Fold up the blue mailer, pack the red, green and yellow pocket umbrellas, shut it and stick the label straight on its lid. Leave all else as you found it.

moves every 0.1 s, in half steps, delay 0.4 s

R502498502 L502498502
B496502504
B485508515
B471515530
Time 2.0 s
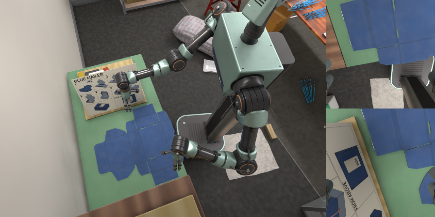C564 R447775397500600500509500400126t500425646i512574647m488574647e521705424 L521764304500600500492500600126t500575645i512426647m488426647e597722289

B459522542
B452525549
B449526552
B453524549
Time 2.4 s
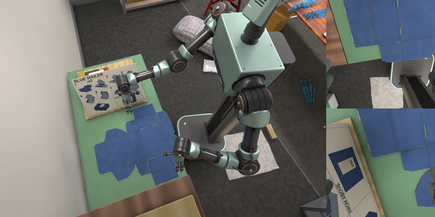C564 R449776392501600500511500401126t500425646i512574647m488574647e523705421 L526764301501600500488500599126t500575645i512426647m488426647e602722288

B462520541
B473513529
R489504509 B487506514
hold
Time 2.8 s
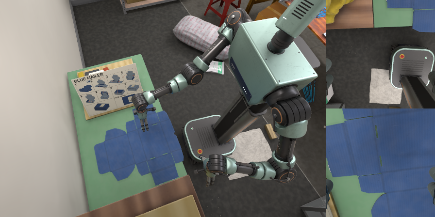C564 R476775360500600501526501403126t500425646i512574647m488574647e542706402 L565764282500600501474499597126t500575645i512426647m488426647e638721281

hold
hold
hold
hold
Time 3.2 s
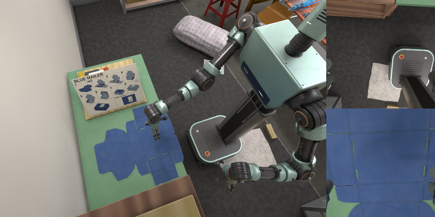C564 R489774348499600500533501405126t500425646i512574647m488574647e553705392 L583763276499600500467499595126t500575645i512426647m488426647e660722281

hold
hold
hold
hold
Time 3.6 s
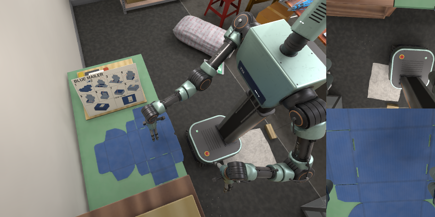C564 R486776348500600500532500405126t500425646i512574647m488574647e553705392 L581764276500600500467500595126t500575645i512426647m488426647e659722280

R497494508498508498500t500502500i500498500m500498500 L490496503498504502500t500497500i500503500m500503500
R494488515499516494500t500511500i500489500m500489500 L477494503495508503500t500489500i500511500m500511500
R484482528495530489500t500512500i500488500m500488500 L453490504493516507500t500488500i500512500m500512500
R474478541494542485500t500511500i500489500m500489500 L431486505488524513500t500489500i500511500m500511500
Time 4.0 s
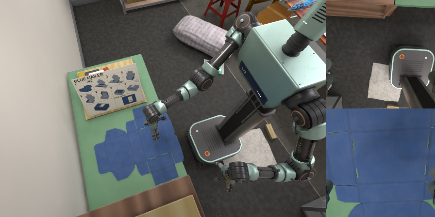C564 R487775348500600500533500405126t500425646i512574647m488574647e553705392 L582764276500600500468500595126t500575645i512426647m488426647e659722280

R465474548490552483500t500508499i500490499m500490499 L411482504486530514500t500492500i500511500m500511500
R461472549486556482500t500506500i500489500m500489500 L400482504486532516500t500494500i500511500m500511500
R459472547484556484500t500505500i500489500m500489500 L398482504485534518500t500495500i500511500m500511500
R459472547482556485500t500506500i500488500m500488500 L399482502487536520500t500494500i500511500m500511500
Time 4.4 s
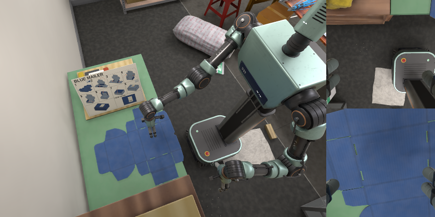C564 R485773352506600498516497401111t500435646i512563647m488563647e550704394 L574763276496600497476502597110t500565646i512437647m488437647e654726285

R458474545482554487500t500507500i500489500m500489500 L401480501489536523500t500493500i500511500m500511500
R454472544479556489500t500508500i500489500m500489500 L399480500489536525500t500492500i500511500m500511500
R454472540479554491500t500508500i500495500m500495500 L401482501491536523500t500492500i500510500m500510500
R450474542477556491500t500509500i500495500m500495500 L397482500492536525500t500491500i500505500m500505500
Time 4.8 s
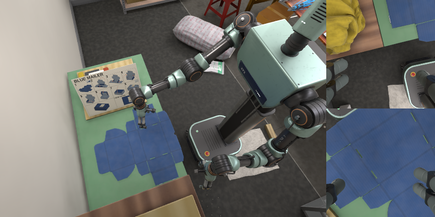C564 R476767362514598483475487404092t500443646i512551647m488551647e541700403 L552759277482598490499510599091t500557646i512449647m488449647e636733299

R450476538477556493500t500509500i500496500m500496500 L397482500494536525500t500491500i500504500m500504500
R448474537477556493500t500509500i500496500m500496500 L397482498496536526500t500491500
R451472536476556495500t500501500i500496500m500496500 L399482498499536524500t500500499i500504499m500504499
R449468535476556497500t500511498i500488498m500488498 L397482498501536524500t500490498i500511498m500511498
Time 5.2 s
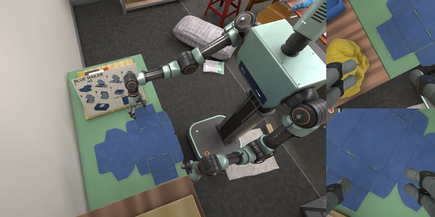C564 R465762370511592463437477426072t500452646i512541647m488541647e536699414 L529756277463593491524519595070t500548646i512461647m488461647e622733304

R451472536476556501500t500503499i500498499m500498499 L397482498503536525500t500497500i500502500m500502500
R451470534477556503500t500514498i500492499m500492499 L400482496503534525500t500487498i500506499m500506499
R459472531479552503500t500498501i500505501m500505501 L410484496503530523500t500501501i500494501m500494501
R464470527481548505500i500505501m500505501 L418484497505528521500
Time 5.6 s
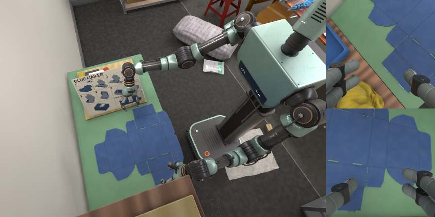C564 R453756377495584446412471462060t500459646i512536647m488536647e534700424 L506752277447585501544527586059t500541646i512464646m488464646e611728302

R475476521485540506500t500494501 L436488497506522517500
R484482516489530507500 L456490498504516513500
R493490507 L480494497t500501500
R500494502500504502500
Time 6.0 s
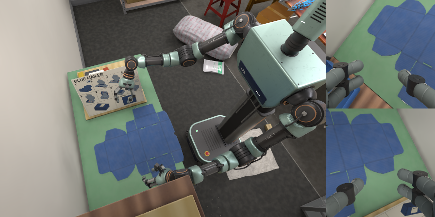C564 R443750384471575440406467504048t500467645i512532646m488532646e538706432 L484749277436575517559533574048t500533645i512468646m488468646e597720297

L504498501500500500500
hold
hold
hold
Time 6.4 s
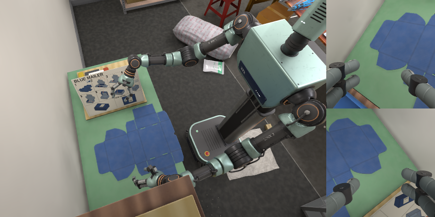C564 R438747387458569442409465523057t500463646i512536647m488536647e542711436 L475747277433569526563536568056t500537646i512464647m488464647e588712294

R504498501 L504498501
R506496501 L506496501
hold
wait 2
R502498500
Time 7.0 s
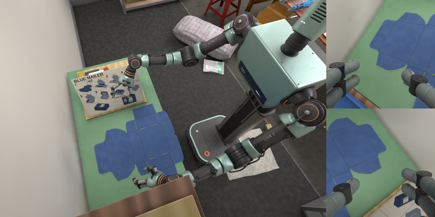C564 R439747387458570442409464523057t500463646i512536647m488536647e542711436 L476747277433570526564536568056t500537646i512464647m488464647e588712294

R502502500 L502504500
R502512500e496512497 L502514500e496510499
R504524501e496526497 L504524503e496526499
R504536501e496536497 L504534503e496536499
R502542500e496538497 L502542500e496536499
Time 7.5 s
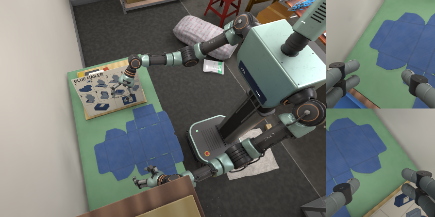C564 R439747387458570442409464523057t500463646i512536647m488536647e542711436 L476747277433570526564536568056t500537646i512464647m488464647e589712294

R502550500e497540495 L502550500e496538499
R502548500e497538495 L502548500e496538499
R502542500e496538497 L504542501e496538499
R504538501e496540497 L504538501e496538499
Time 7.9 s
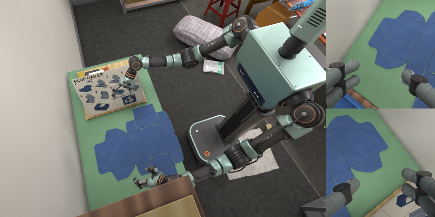C564 R439753387458570442409464523057t500463646i512536647m488536647e542717436 L476753277433570526564536568056t500537646i512464647m488464647e589717294

R504536501e496540497 L502538500e496538499
R502540500e496540497 L502540500e494538499
R502542500e496540497 L502542500e496540499
R502542500e496540497 L502542500e496540499
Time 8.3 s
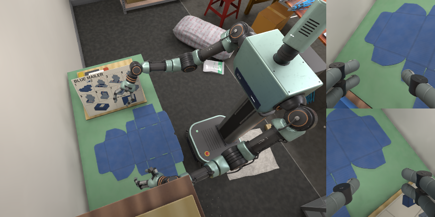C564 R439764387458570442409464523057t500463646i512536647m488536647e542726436 L476763277433570526564536568056t500537646i512464647m488464647e589726294

R502540500e496540497 L502540500e496538499
R502540500e496540497 L504540503e496540499
R504540501e498540498 L504540503e496540499
R504538501e498538498 L502538500e496538499
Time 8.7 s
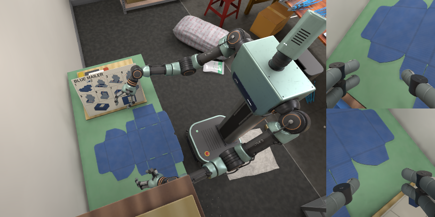C564 R439773387458570442409464523057t500463646i512536647m488536647e542735436 L476773277433570526564536568056t500537646i512464647m488464647e589736294

R502540500e496538497 L502540500e496538499
R502538500e496538497 L502540500e496538499
R502538500e496538497 L504540501e496538499
R502538500e498538498 L504536501e496538499
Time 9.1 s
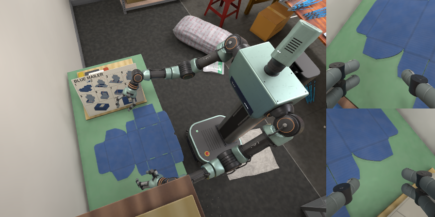C564 R439782387458570442409464523057t500463646i512536647m488536647e542745436 L476782277433570526564536568056t500537646i512464647m488464647e589745294

R502536500e496538497 L502536500e496538499
R504532501e496540497 L502532500e496538499
R502522500e496534499 L502522500e496532499
R502512500e496518497 L502510500e496516499
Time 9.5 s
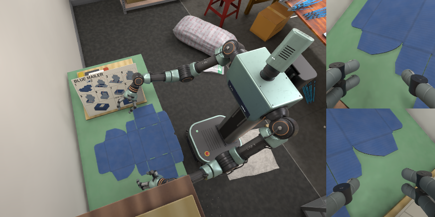C564 R439791387458570442409464523057t500463646i512536647m488536647e542754436 L476791277433570526564536568056t500537646i512464647m488464647e589754294

hold
hold
hold
hold
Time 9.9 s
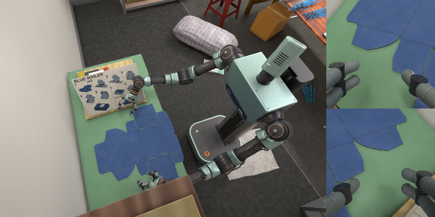C564 R439799387458570442409464523057t500463646i512536647m488536647e542763436 L476798277433570526564536568056t500537646i512464647m488464647e589763294

hold
R506514497500496500500t500501500i500499500m500499500 L506516501t500498500i500501500m500501500
R509532493500492500500t500508499i500494499m500494499 L508534499t500492498i500506499m500506499
R512548489500490500500t500503500i500497500m500497500 L510552497t500496500i500503500m500503500
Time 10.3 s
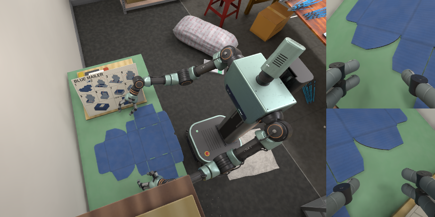C564 R439799387458570442409464523057t500463646i512536647m488536647e542763436 L476799277433570526564536568056t500537646i512464647m488464647e589764294

R512554487500490502500t500508498i500493499m500493499 L510556497t500492498i500506499m500506499
R512548489500492502500t500499500i500499500m500499500 L512548500t500501500i500501500m500501500
R515532494500496500500 L514530502t500502500
R529514494500496500500 L528514504
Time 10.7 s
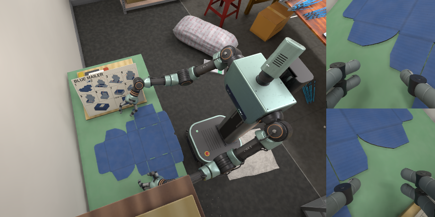C564 R440804386460570440409464519051t500466645i512534646m488534646e542763435 L477804277433570526564536568050t500533645i512466646m488466646e589764294

R550508491t500497501 L546508504500500500500t500504501
R564506489500496500500 L560508504500500502500t500505502
R570506489500494498500t500493502 L568508503t500506502
R569506495500492498500t500492502 L568508505t500508502
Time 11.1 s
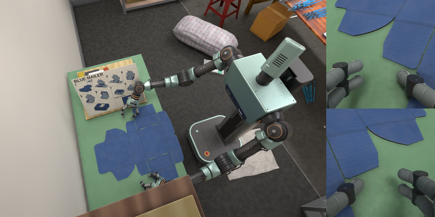C564 R442812384463569438408464515045t500470644i512531646m488531646e542763433 L479812277433569526563536568044t500530644i512468646m488468646e591766294

R566506501t500491502 L566508507502502500500t500509502
R559506508500494498500t500490502 L561508508t500510502
R553506509502494498500t500489502 L555508510500500500500t500511502
R541508510502494500500t500489502 L543508510500500500500t500512502
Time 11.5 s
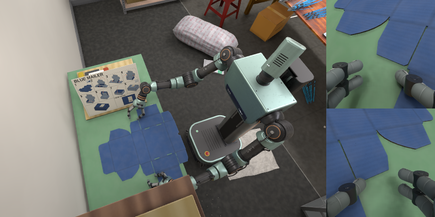C564 R455812382465569437408464512043t500471644i512532646m488532646e552772436 L491812278431568526562537569043t500528645i512468646m488468646e602774294

R527508508t500489501 L529508508
R515508506t500488501 L516510504t500513501
hold
Rt500488501 Lt500513501
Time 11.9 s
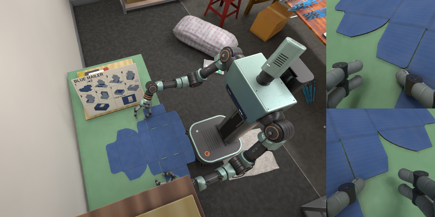C564 R466812382467569435407464508045t500470645i512532646m488532646e561778441 L502812279430567526562537569044t500529645i512468646m488468646e615779294

Lt500513501
Rt500484501i500504500m500504500 Lt500517501i500496501m500496501
R506500503t500482501i500505500m500505500 L506508501t500519500i500495500m500495500
R512490500502498498500t500482501 L504508499t500519500i500496500m500496500
R534476487500496500500t500484500 L503506494t500518500
